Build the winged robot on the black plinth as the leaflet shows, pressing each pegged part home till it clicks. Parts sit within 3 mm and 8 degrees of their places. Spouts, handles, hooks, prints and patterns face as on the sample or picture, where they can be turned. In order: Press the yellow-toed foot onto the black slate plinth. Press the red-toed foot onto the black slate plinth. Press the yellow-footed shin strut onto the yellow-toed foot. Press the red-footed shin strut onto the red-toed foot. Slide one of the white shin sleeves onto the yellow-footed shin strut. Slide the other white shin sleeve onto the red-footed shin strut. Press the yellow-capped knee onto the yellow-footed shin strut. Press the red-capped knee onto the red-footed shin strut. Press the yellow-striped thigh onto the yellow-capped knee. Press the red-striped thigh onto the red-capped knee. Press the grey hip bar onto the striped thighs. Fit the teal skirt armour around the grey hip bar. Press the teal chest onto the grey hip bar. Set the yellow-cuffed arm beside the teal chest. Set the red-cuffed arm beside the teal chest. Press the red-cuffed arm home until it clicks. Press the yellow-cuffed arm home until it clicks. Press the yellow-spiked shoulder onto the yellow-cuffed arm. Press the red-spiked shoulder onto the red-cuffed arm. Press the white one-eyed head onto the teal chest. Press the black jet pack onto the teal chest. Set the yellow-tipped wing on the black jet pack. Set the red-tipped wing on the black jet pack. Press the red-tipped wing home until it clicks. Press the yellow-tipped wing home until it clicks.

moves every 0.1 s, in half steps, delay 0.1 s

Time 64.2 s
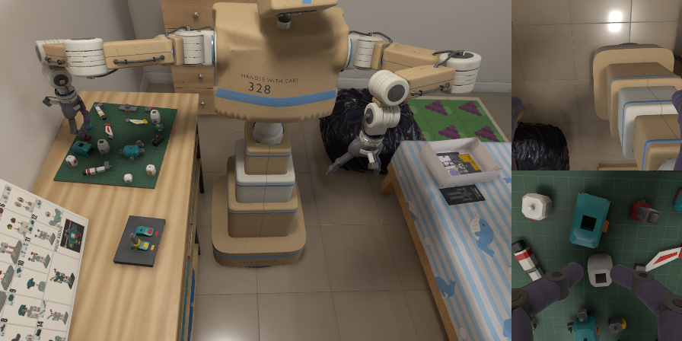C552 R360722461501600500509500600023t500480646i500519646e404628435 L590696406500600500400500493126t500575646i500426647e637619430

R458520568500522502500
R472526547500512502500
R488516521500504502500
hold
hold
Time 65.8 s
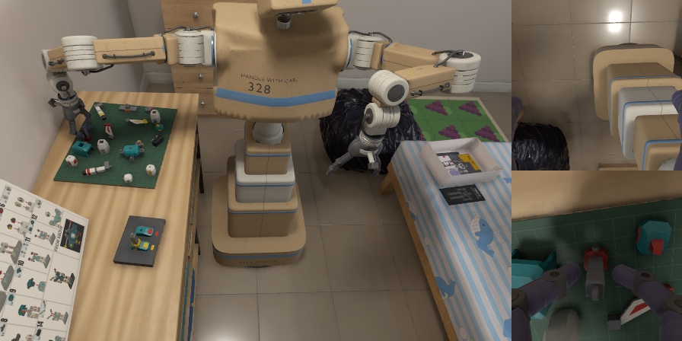C552 R352740474501600500522500598026t500478646i500521646e392638453 L590696406500600500400500493126t500575646i500426647e637619430

hold
hold
Rt500505500i500496500
hold
hold
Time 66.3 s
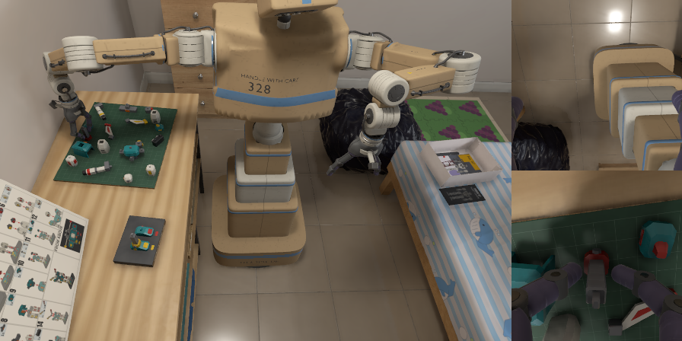C552 R352741473500600500522500598022t500480646i500520646e392639453 L590696406500600500400500493126t500575646i500426647e637619430

Rt500505500i500496500
Ri500496500
Rt500504500i500496500
Rt500505500i500496500
Rt500501500i500499500
Rt500516492i500476488
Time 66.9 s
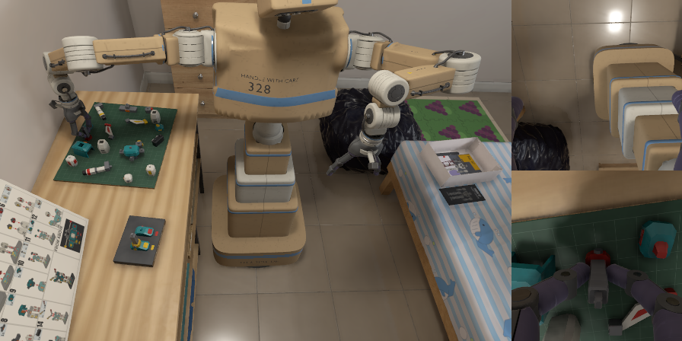C552 R352741473500600500522500598011t500487646i500515647e392639453 L590696406500600500400500493126t500575646i500426647e637619430

Rt500531480i500456468
Rt500539469i500447451
Rt500538470i500448452
hold
Rt500536472i500447452
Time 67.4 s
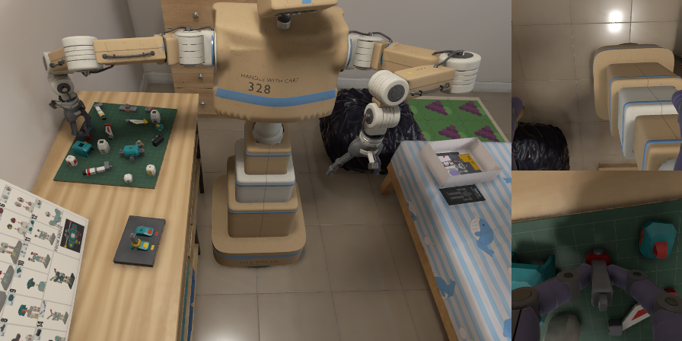C552 R352741473500600500522500598006t500491644i500513645e392639453 L590696406500600500400500493126t500575646i500426647e637619430

Rt500536473
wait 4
R504498500
hold
hold
hold
R502468502
R506442497
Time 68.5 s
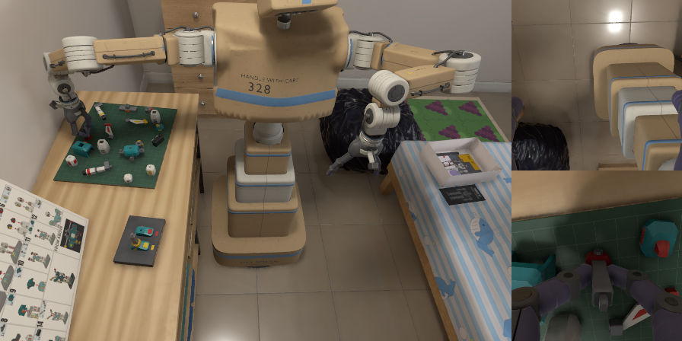C552 R352741473500600500522500598006t500491644i500513645e392639453 L590696406500600500400500493126t500575646i500426647e637619430

R520428476500508500500
R536428455500516500500
R553448433500524498500
R563472420500530498500
R567490416500534498500
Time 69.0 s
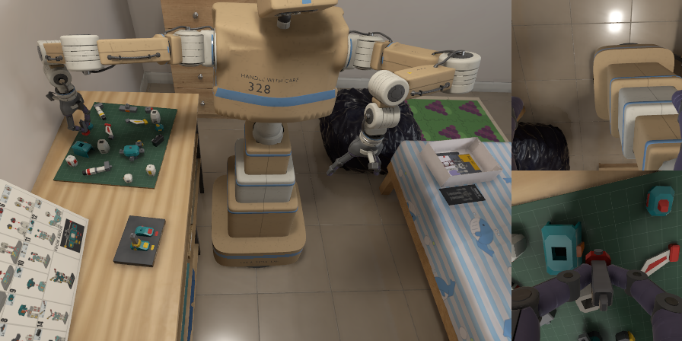C552 R359726464500600500532500595006t500491644i500513645e400629440 L591697406500600500400500493126t500575646i500426647e637619430

R569494414500536498500e559468443
R567496416500536496500
R569496414500538496500
R567498416502540498500
R567498416502542498500
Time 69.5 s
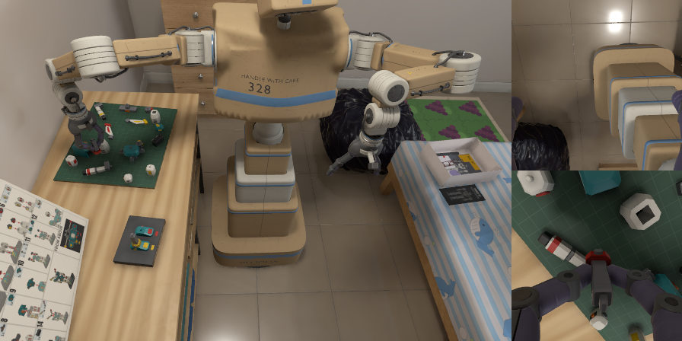C552 R376725441501600500561499580006t500491644i500513645e415621425 L590696406500600500400500493126t500575646i500426647e637618430

R567496414500542498500
R567496414500542498500
R569496414502542496500t500536474i500447451
R567496416502542496500
R567496414500542498500
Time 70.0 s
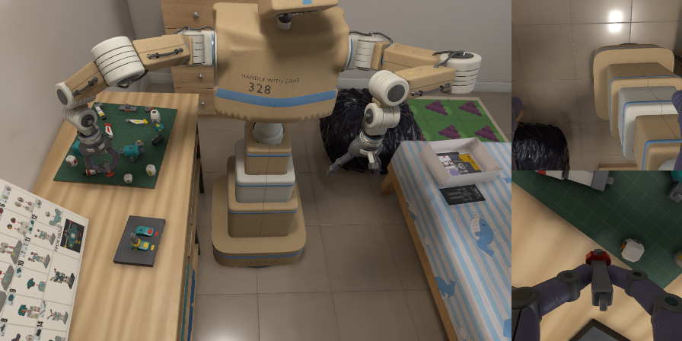C552 R394725418503600500586497552006t500491644i500513645e432617416 L591697406500600500400500493126t500575646i500426647e637618430

R567496414500540498500e543488490
R567496414500540498500e543500486
R567496412500538498500e554518477
R567498414500536498500e558534473
R567500416500534498500e552536477
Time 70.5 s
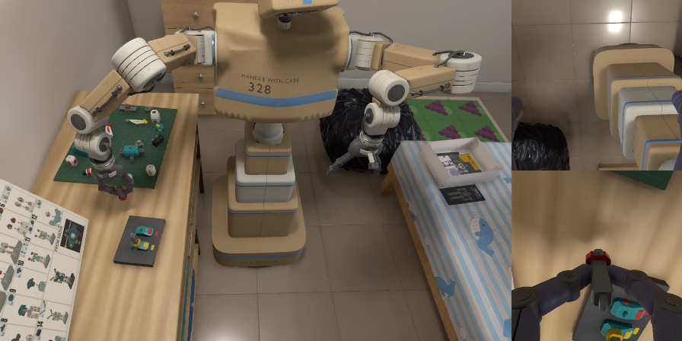C552 R411725394505600500598496518006t500491644i500513645e445616412 L591696406500600500400500493126t500575646i500426647e637618430

R563504420502530498500e542542480
R556512429500524498500e531548481
R540524450500516498500e519552484
R520530476e507544489
R509522493e501530494
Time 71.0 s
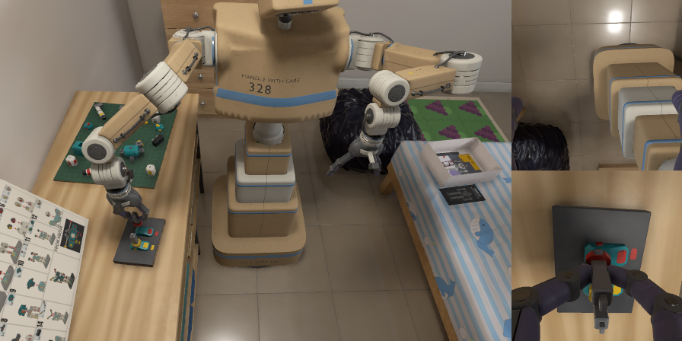C552 R426728374505600500600495494006t500491644i500513645e456627407 L591697406500600500400500493126t500575646i500426647e637618430

R502506500
R500498504498502500500
hold
R500496502
R500498502
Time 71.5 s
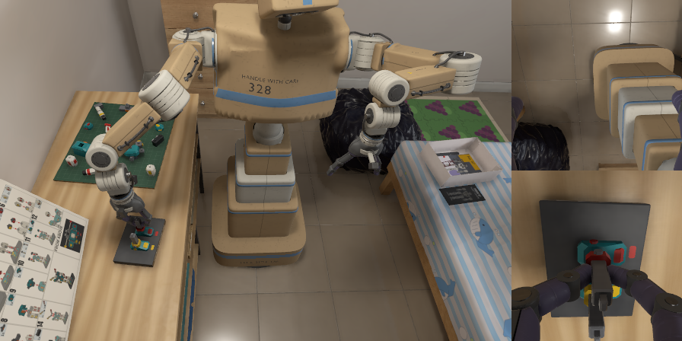C552 R427731373506600499600494493006t500491644i500513645e457630406 L591696406500600500400500493126t500575646i500426647e637618430

R500504502
R500508502
R500510502
R500510504i500447450e498524496
R502506504500500500500
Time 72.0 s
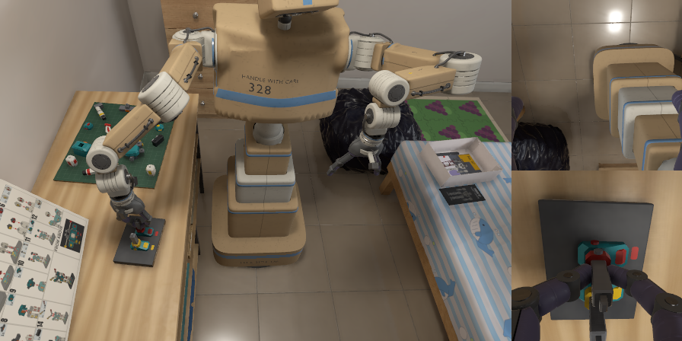C552 R427733373506600499600494493006t500491644i500513645e456632406 L591697406500600500400500493126t500575646i500426647e637619430

R502500502
hold
hold
R502502502
R502506502
R502510502
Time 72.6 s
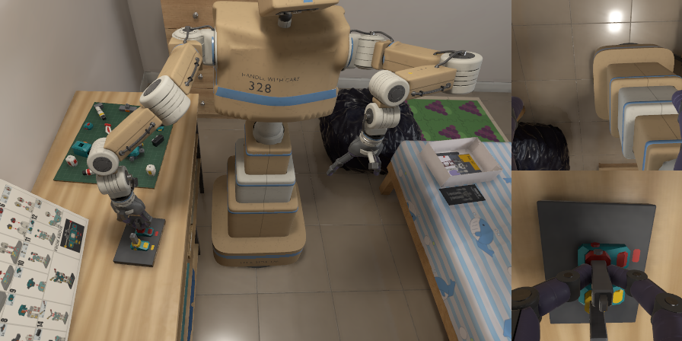C552 R427734373506600500600494493006t500491644i500513645e457634405 L591697406500600500400500493126t500575646i500426647e637618430

R502514502
R502518502
R502520502t500537472i500448454
R502520502
hold
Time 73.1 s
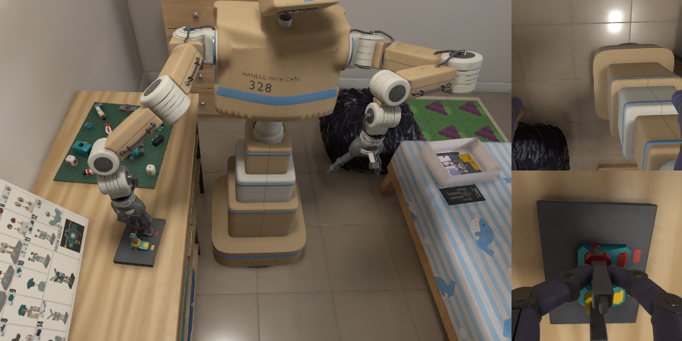C552 R427735373505600499600495493006t500491643i500513645e456635405 L591697407500600500400500493126t500575646i500426647e637618429

hold
R502522504
R502526504
hold
hold
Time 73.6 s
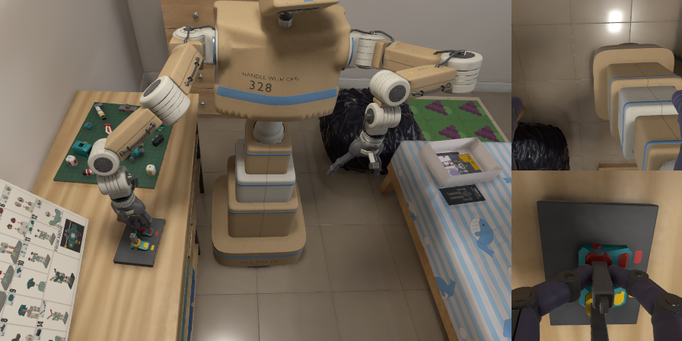C552 R427735373505600499600495493005t500491643i500514645e456635405 L591697407500600500400500493126t500575646i500426647e637618429

R504518502
R504510502
R502502502
R502498502t500529481i500455468
R502496502t500511495i500482493
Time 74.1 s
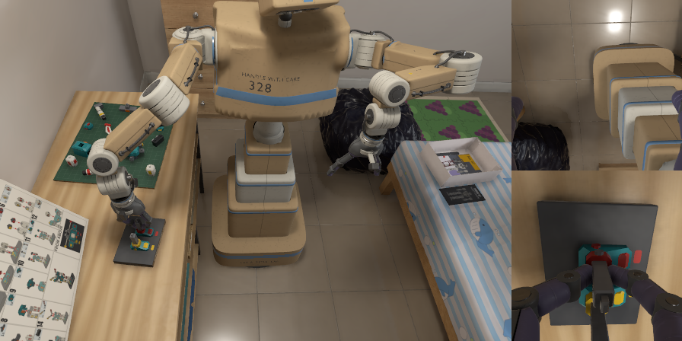C552 R427735373506600500600494493006t500491643i500514645e456635405 L591697406500600500400500493126t500575646i500426647e637618429

Rt500499500i500501500
R502498504t500497500i500502500
Rt500496500i500504500
Rt500492501i500506500
Rt500490502i500506501
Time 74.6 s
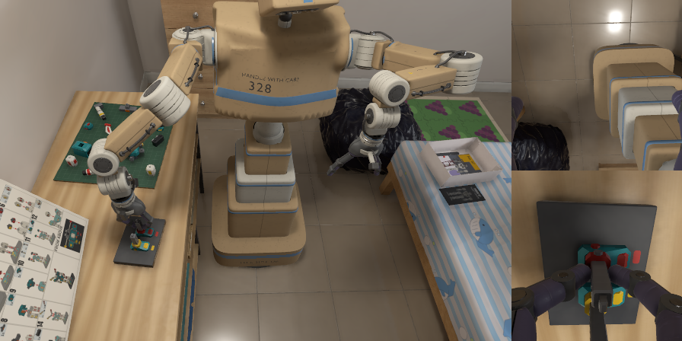C552 R427735373506600499600494493014t500486644i500517646e457634405 L591696406500600500400500493126t500575646i500426647e637618430

Rt500493502i500504501
hold
hold
hold
R502476502
R504454502
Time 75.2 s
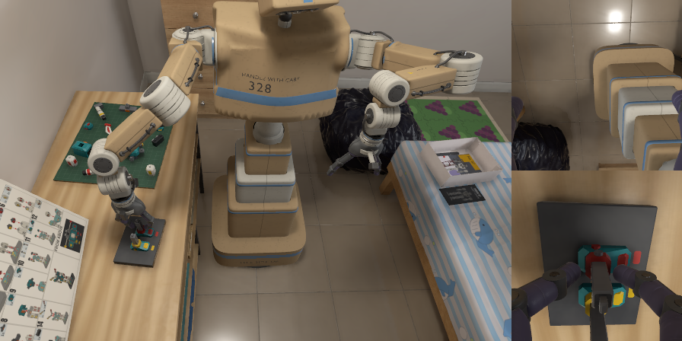C552 R427735373506600500600494493027t500478646i500522647e457634405 L591696406500600500400500493126t500575646i500426647e637618430

R504442504
R502442504
R500446502
R500456502
R502476504
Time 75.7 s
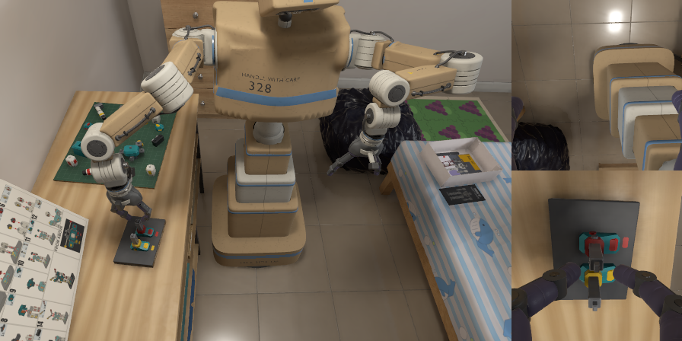C552 R427721373506600499600494493027t500478646i500522647e459625407 L591696406500600500400500493126t500575646i500426647e637618430

R500490502
hold
hold
hold
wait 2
R501498506
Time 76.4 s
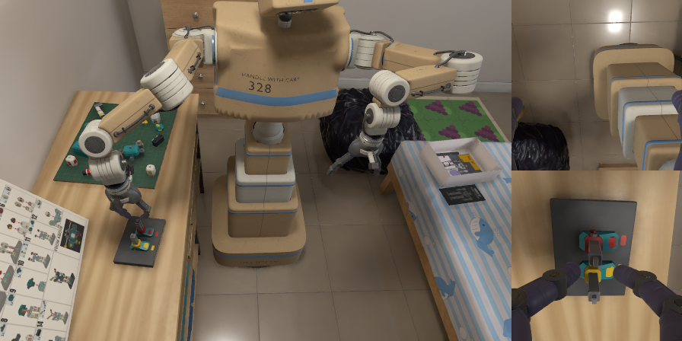C552 R427719373506600499600494493027t500478646i500522647e459623407 L591697406500600500400500493126t500575646i500426647e637618430

hold
hold
hold
R486498527500504500500t500489500i500511500
R471502555500506502500
R458504578500510502500
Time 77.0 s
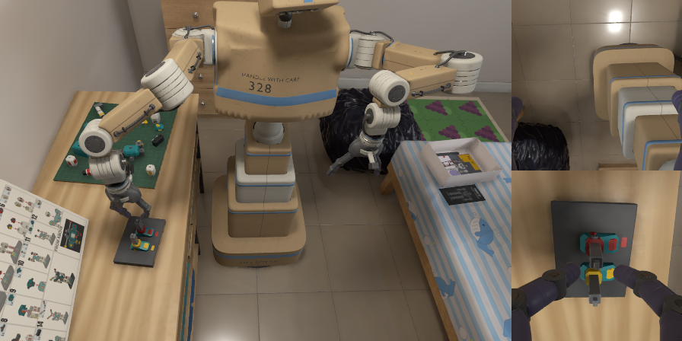C552 R426719375506600500599494492032t500476646i500524647e459623407 L591697406500600500400500493126t500575646i500426647e637618430

R452506590502512500500
R448506597502514500500
R448506597502514502500
R448506597502514502500
R446508597502516502500
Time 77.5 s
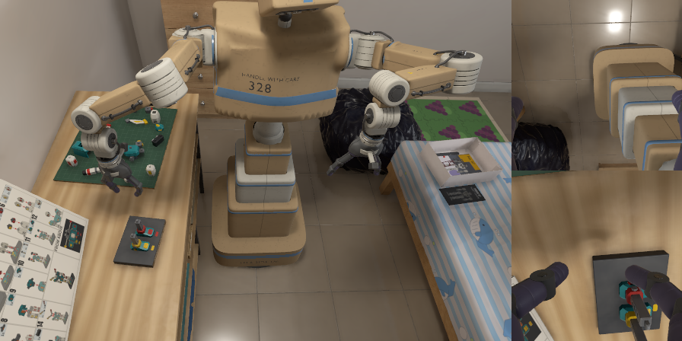C552 R414721398505600499598495481049t500467646i500533647e455623408 L591696406500600500400500493126t500575646i500426647e637618430

R446508599500518502500
R448506597500518502500
R452506600502518502500
R460506602502518502500
R473506605502518502500
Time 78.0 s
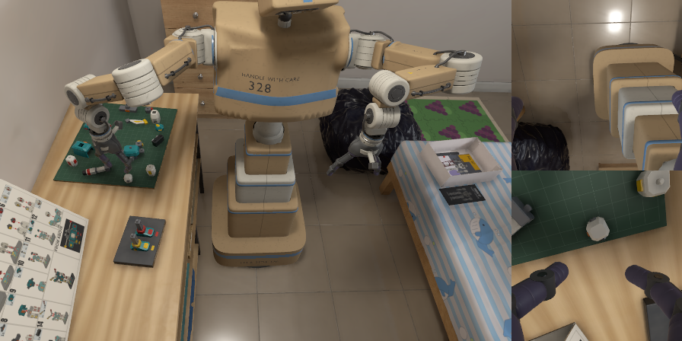C552 R400724423503600499594496466049t500467646i500533647e440625410 L591696406500600500400500493126t500575646i500426647e637618430

R487506607502518502500
R503506610502518502500
R517506609500518502500
R525506606500518502500
R529508606502516502500
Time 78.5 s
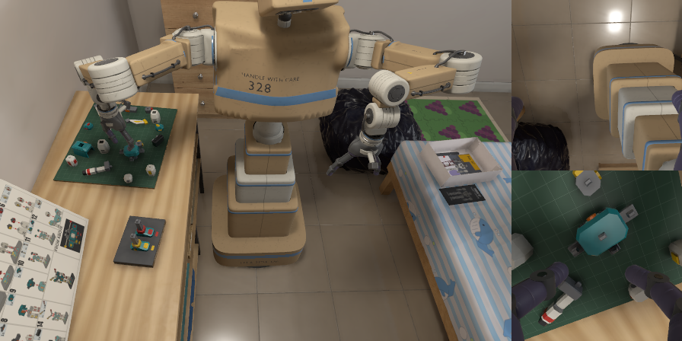C552 R397726452502600499587498450049t500467646i500533647e423629416 L590696406500600500400500493126t500575646i500426647e637618430

R531506606502516502500
R533506610500516502500
R531506608500516500500e415506592
R531506608502516500500e423506605
R533506602502514500500
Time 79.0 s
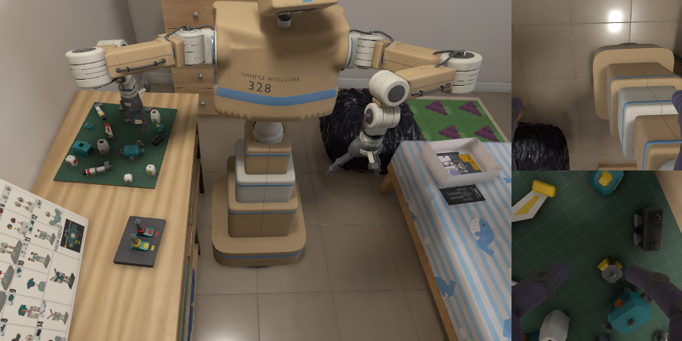C552 R405729480500600499578499438049t500467646i500533647e402633435 L590696406500600500400500493126t500575646i500426647e637618430

R530506598500512502500
R527504584500508502500
R520502565500506500500
R511500537
hold
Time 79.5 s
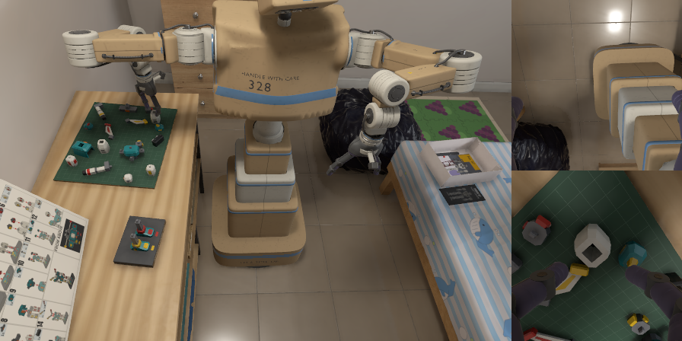C552 R412731502500600500572500431049t500467646i500533647e389639461 L591696407500600500400500493126t500575646i500426647e637618429

hold
hold
hold
hold
R502494502 L502492502
R502480502e502476498 L502480502e500484500
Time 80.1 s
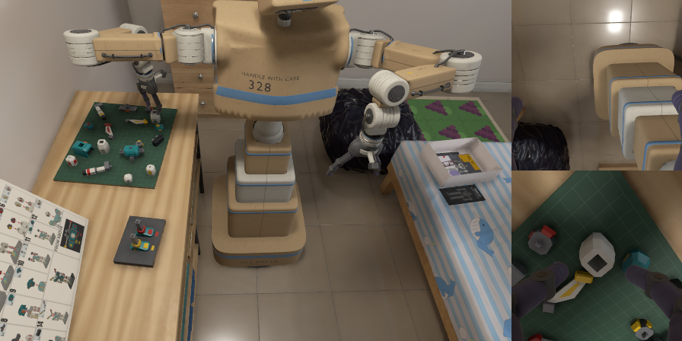C552 R412731504500600500572500430049t500467646i500533647e389640463 L590696406500600500400500493126t500575646i500426647e637618429

R502466502e500456500 L502466502e498468500
R502460502e500450502 L502462502e498462500
R502470502e500462500 L502470504e498472500
R502484502e500478500 Le498488498
hold
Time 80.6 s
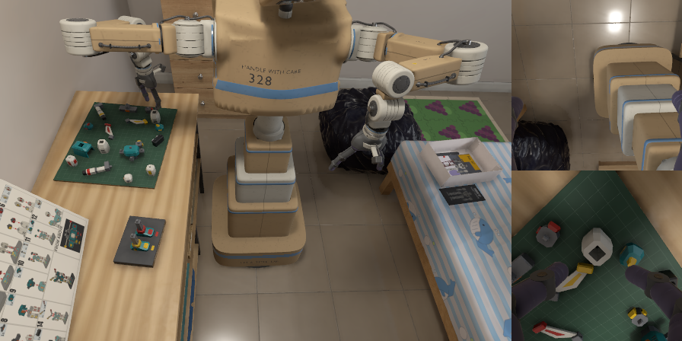C552 R413724504500600500572500430049t500467646i500533647e389631464 L591689406500600500400500493126t500575646i500426647e637611430

hold
hold
hold
R500522502
R500546502
R502560502502500502500
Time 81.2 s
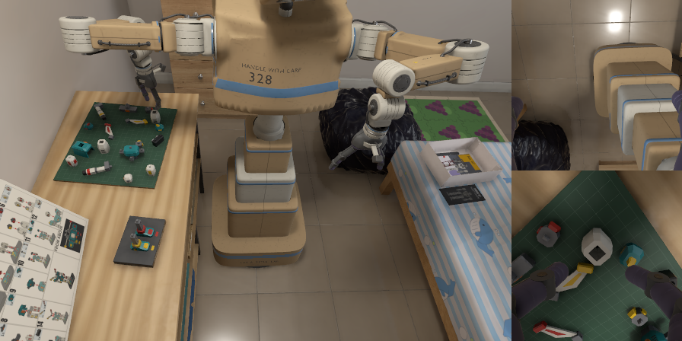C552 R412726504500600500572500430049t500467646i500533647e389631465 L591689406500600500400500493126t500575646i500426647e637611430

R502560502
R500550500
R502534502500498500500
R502516502
R502504502500500500500
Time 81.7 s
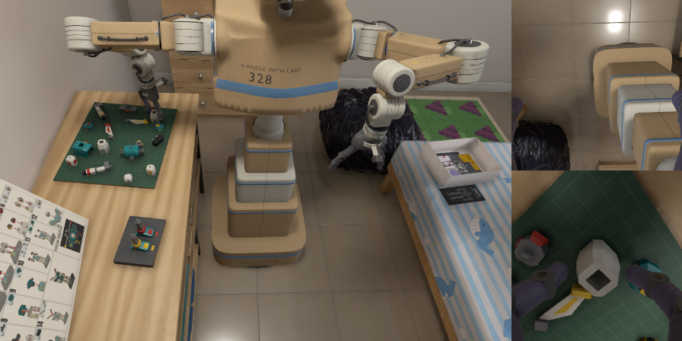C552 R412740504499600500572501431049t500467646i500533647e388636471 L591689406500600500400500493126t500575646i500426647e637611430

hold
Rt500506500i500494500
Rt500512500i500488500
Rt500512500i500488500
hold
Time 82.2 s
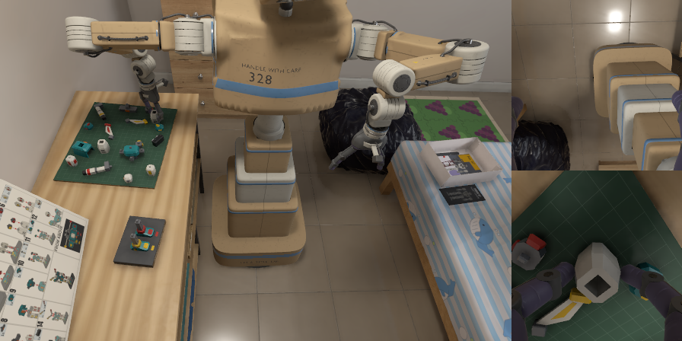C552 R412741504500600500572501431036t500474646i500527647e388636471 L591689406500600500400500493126t500575646i500426647e637611430

Rt500516494i500475490
Rt500532483i500453472
Rt500543472i500442454
Rt500542473i500443456
Rt500543473i500441455
Ri500441454
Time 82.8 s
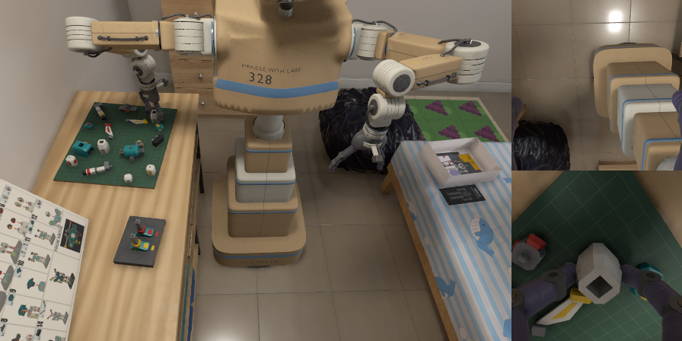C552 R412741504500600500572501431031t500477645i500526646e388636471 L591689406500600500400500493126t500575646i500426647e637611430

Rt500542474i500441455
R500492502
R502474502
R502454502
R502434502
R502422502
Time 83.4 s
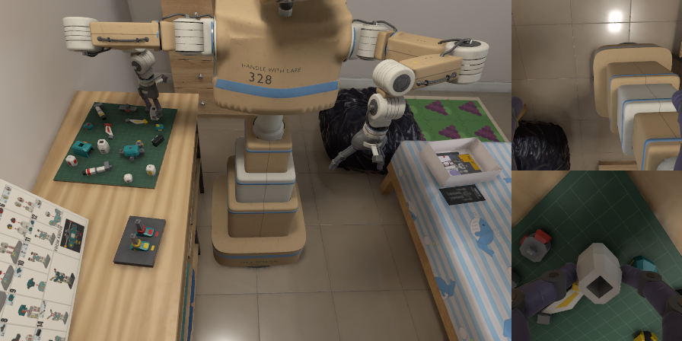C552 R412734504500600501572501431031t500477645i500526646e388634469 L591689406500600500400500493126t500575646i500426647e637611430

R502428502
R500442502
R500466502
hold
hold
